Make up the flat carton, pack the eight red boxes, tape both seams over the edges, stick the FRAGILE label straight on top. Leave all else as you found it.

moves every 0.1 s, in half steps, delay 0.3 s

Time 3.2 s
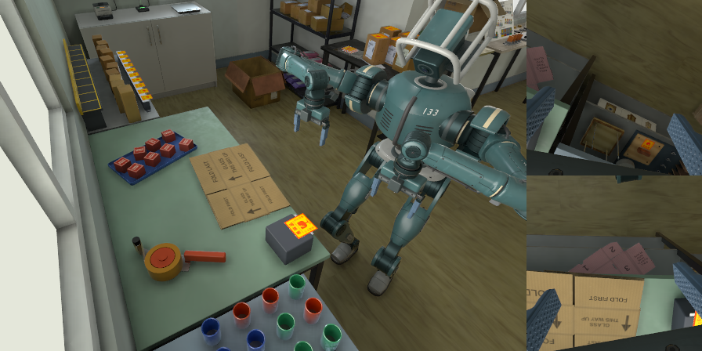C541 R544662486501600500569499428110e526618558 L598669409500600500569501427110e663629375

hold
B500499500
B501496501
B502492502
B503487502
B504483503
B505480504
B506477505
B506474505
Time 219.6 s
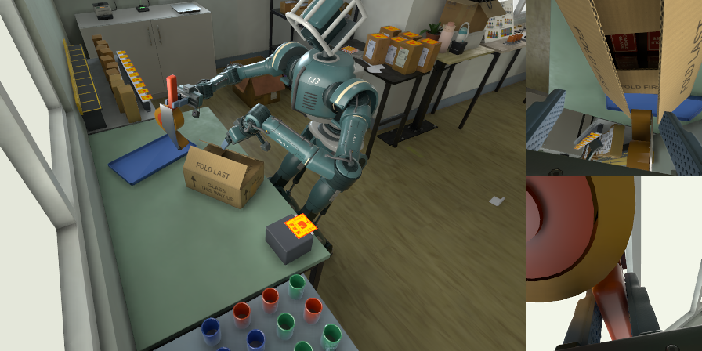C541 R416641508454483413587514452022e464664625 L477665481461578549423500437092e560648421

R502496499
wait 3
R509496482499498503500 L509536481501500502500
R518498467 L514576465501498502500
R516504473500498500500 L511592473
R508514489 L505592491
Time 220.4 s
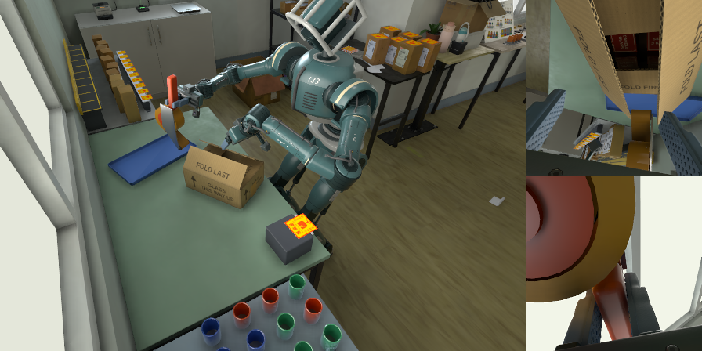C541 R416641507454483413587514452022e464664624 L477665480460578549423500437092e562649421

R506534499 L502578504498500501500
R511550495 L504566503
R515558491 L503554501
R517552490 L502540499
R510530493 L502528499
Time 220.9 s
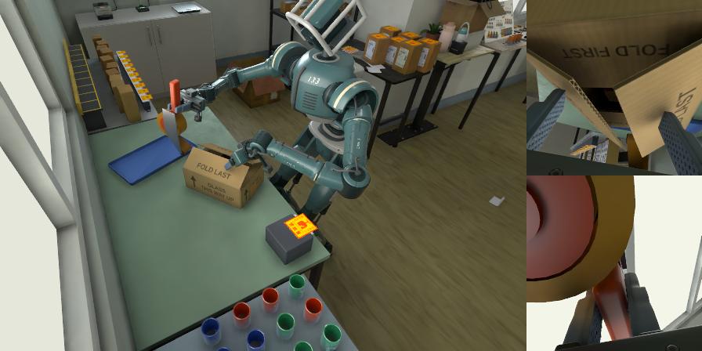C541 R419645503456483412587514453022e465669621 L479686476459577549423499436091e569657421

R503508496
hold
hold
hold
hold
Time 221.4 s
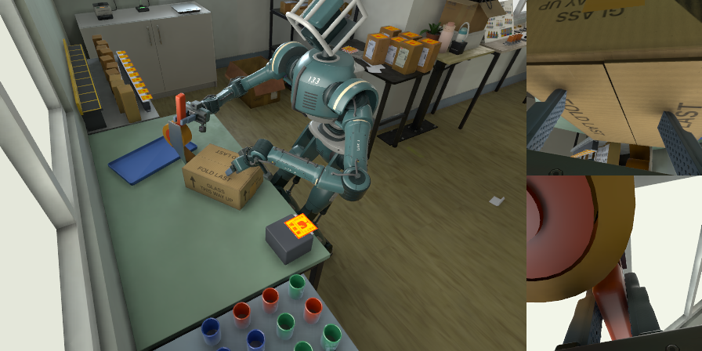C541 R422655501456483412587514453022e470679619 L479692476459577549423499437090e570659422

R499500498
R497500499
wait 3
R514502487e495498494
R529506473e498504486 Le499496498
R537506471e500510482
R534502478e502510486
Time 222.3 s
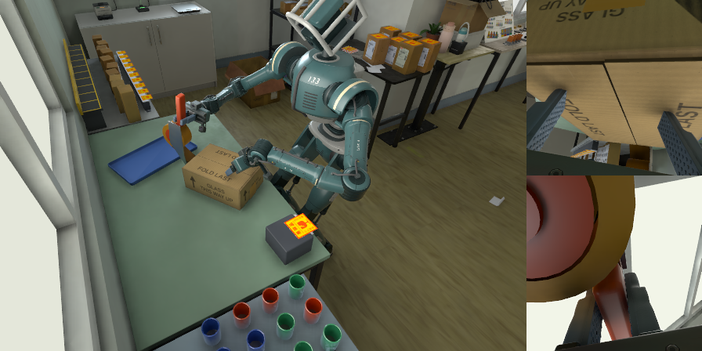C541 R422655501456483412587514453022e470679619 L479692476459577549423499437090e570659422

R520502486e501506493
Re502504495
R506498495
hold
hold
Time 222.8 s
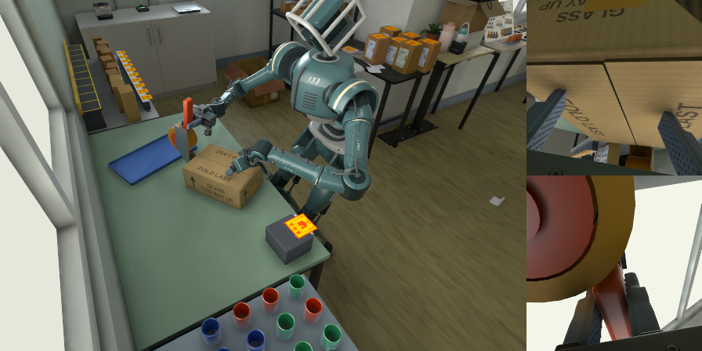C541 R429657496456483412586518453022e469680616 L479692476459577549423499436090e570659421

R506486495
R506472495
R506466495
R506466495
R506466495
R510466493497498495500
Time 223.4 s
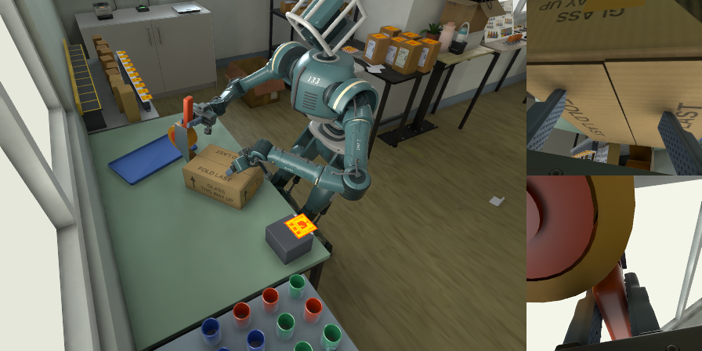C541 R430653496456483412586518453022e467676616 L479692476459577549423499436090e570659421

R529472482502498504500
R552480469507498514500
R566488462511498519500
R569498459511500519500
R573504457509498514500
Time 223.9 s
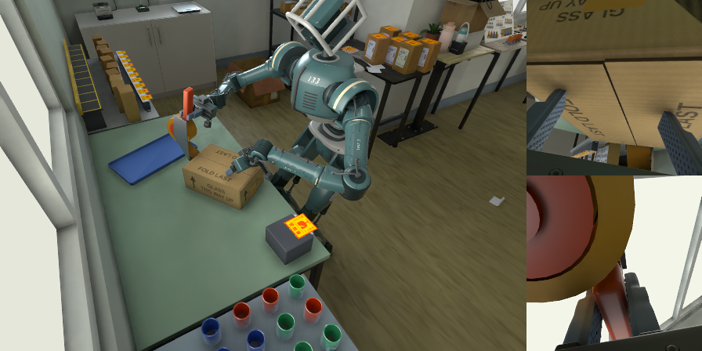C541 R432646495456483412586523453022e464671616 L479692476459577549423499436090e570658421

R567510460505498506500e496510458
R537508476e497506475
Re500504491
R499506498
hold
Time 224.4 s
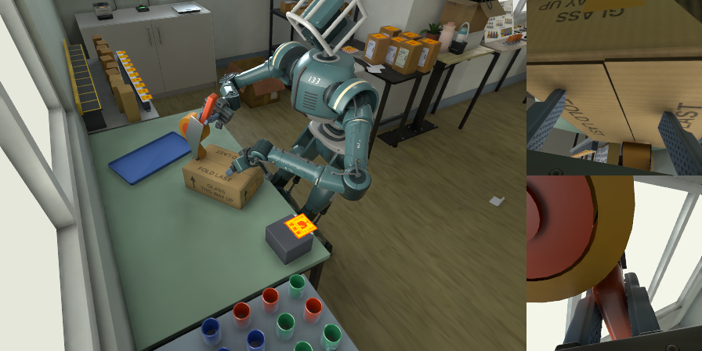C541 R451644484460484410579543457022e461669605 L479692476459577549423499436091e570659421

L499512498
L493492490
L485474474
L467470443
L451486415
L444498405
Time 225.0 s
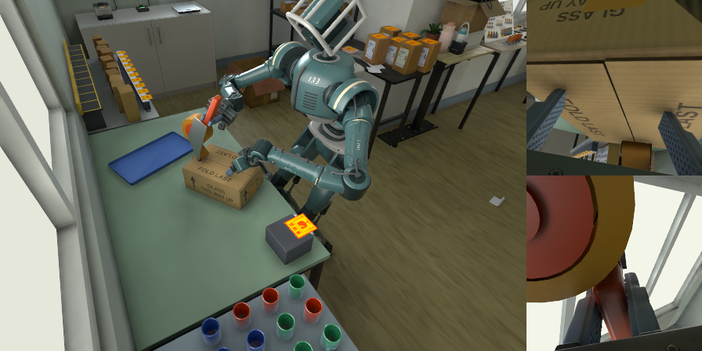C541 R452644484460484410580543457022e461669605 L479692475459577549423500436092e569658421

L447510410
L466530441
L486550475
L497538495
hold
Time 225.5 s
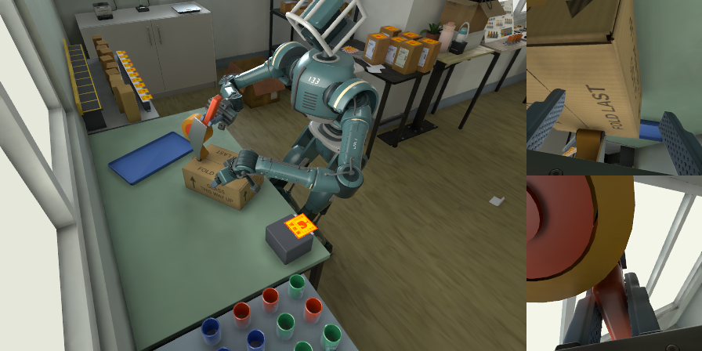C541 R452644484460484410580543457022e461669605 L467689454460577549423500436092e563657422

hold
hold
R523510483502502504500
R551514463506504508500
R574516450506502508500e503516435
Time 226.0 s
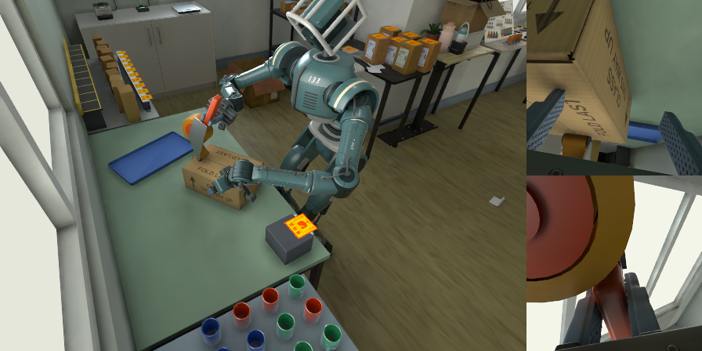C541 R452644484460484410580543457022e461669605 L465692451459576551423501436092e561659424

R584518448506500508500e507516426
R587518446506500508500e514520421
R587520446506498508500e520520420
R585520447506498508500e524518420
R584520448506500508500e531518419
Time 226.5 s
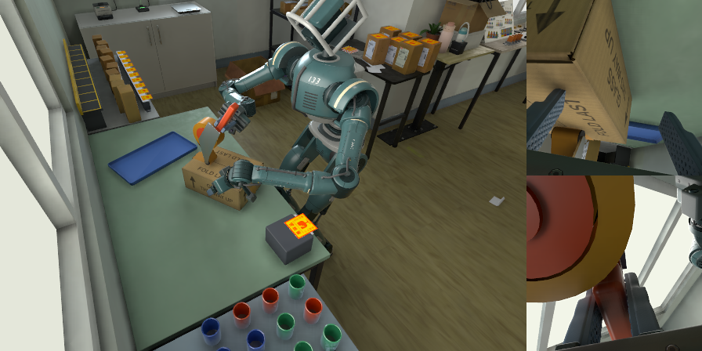C541 R469646474460485410573554459022e462673588 L465692451459576551423502436092e561659424

R584520449506500508500e535516419
R581522451505500506500e538512425
R575520454505500506500e540510430
R572520455506500504500e541510437
R566520458504498505500e542508443
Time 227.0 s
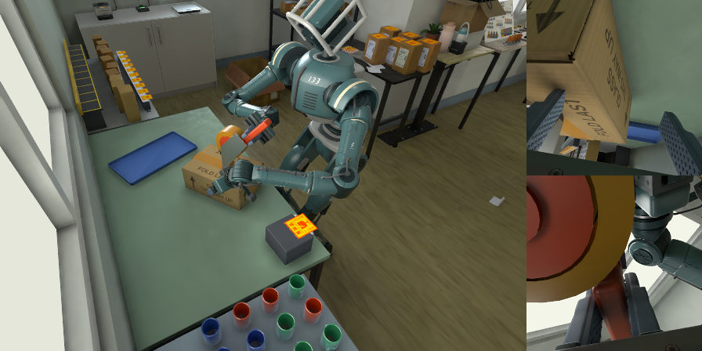C541 R493650461462486409565566463022e470675566 L465692451459576551423502436092e561659424

R560520463504498503500e539504451
R551518467503500501500
R545516470503500501500
R544518471504500503500
R541522474504500505500
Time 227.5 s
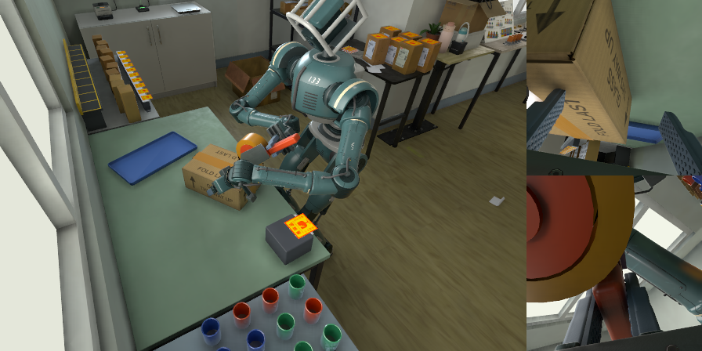C541 R510653452464488408559574467022e478675554 L465692451459576551423502436092e561659424

R524528484505500506500
R506526493506500513500
R496518497
L502526499
R496502500
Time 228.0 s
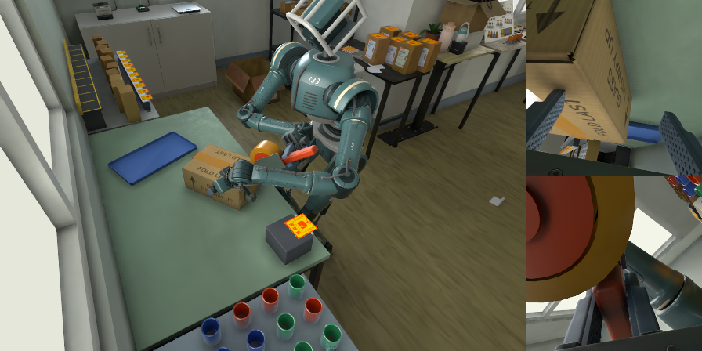C541 R521659445464490407554579470022e486677546 L465692451459576551423502436092e561659424

hold
hold
R491500500
R488500503
R488500503
hold
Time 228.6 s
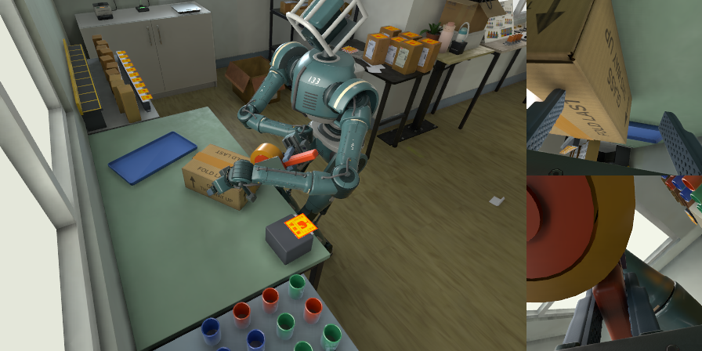C541 R521661445465489407553580471022e486677546 L465692451459576551423502436092e561659423

R491500500
hold
R491502500
R489510501e490492502
R487520501
R487526501
R489530501 L504526498
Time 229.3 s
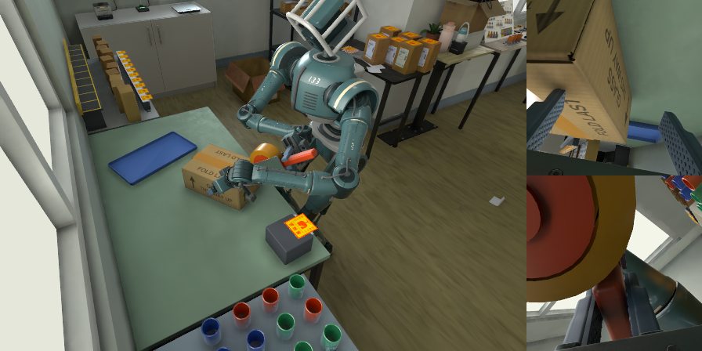C541 R521661446465489407554579471022e486677547 L465692451459576551423501436092e561659424

R489528501
R487524501
R477506508499502498500
R463482515495502489500
R455470521490502483500e476498524
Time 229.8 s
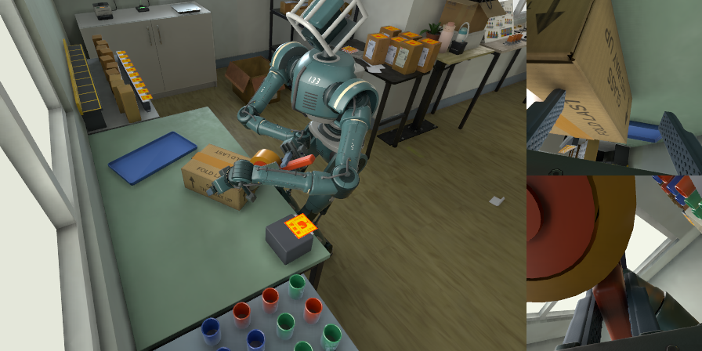C541 R520667446465489407555578470022e486680549 L465692451459576551424501435092e561659424

R451470523490502483500e477498526
R455474521491502485500e479500525
R459480517493504490500e483500521
R469490510497504499500e488498512
Re491494504
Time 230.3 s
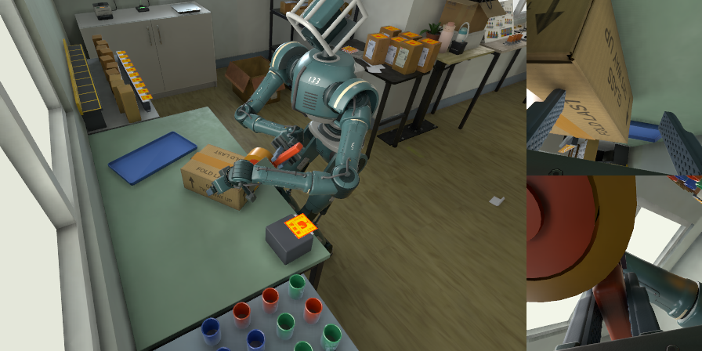C541 R511662451463487408571560463022e482682556 L465692451458576550424501435091e561659424

hold
hold
R510484489 L503496492
R529466477 L499466485e495474494
R535444479503502507500 L496436486e492464493
R524432489 L498424492
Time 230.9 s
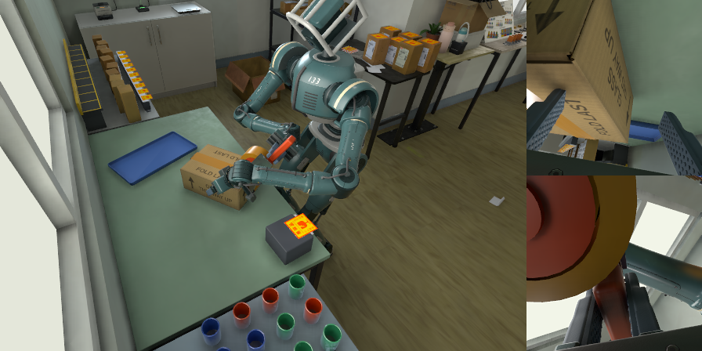C541 R509660452462486408574555461022e481683558 L465692451458576550424501435091e561659424

R514426496 L498426496
R509432496e500468471 L500434500
R505456497e498476481 L501460502
Re499490494 L499486503
R500498500 L498500501
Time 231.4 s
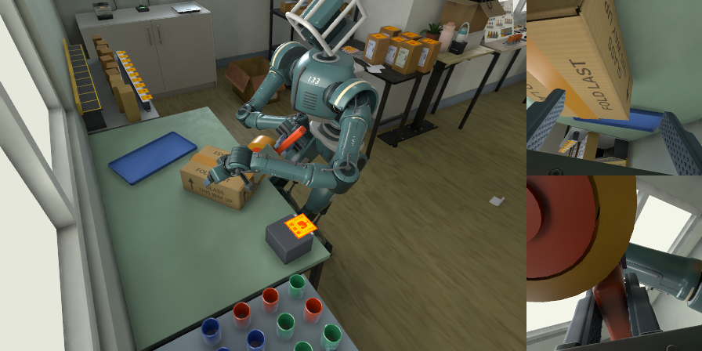C541 R515644448461486409571559461022e485675546 L464675448459577548423500436092e559650422

hold
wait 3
R501500502
hold
hold
hold
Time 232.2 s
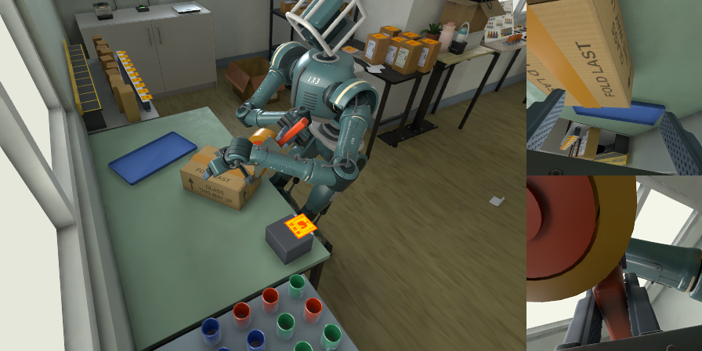C541 R516641448461486409571559461022e485674545 L464672448459577548423500436092e558650422

B500502503
B501507511
B501514522
R503500496 B501522533
B501527541
B502531546
B502532548
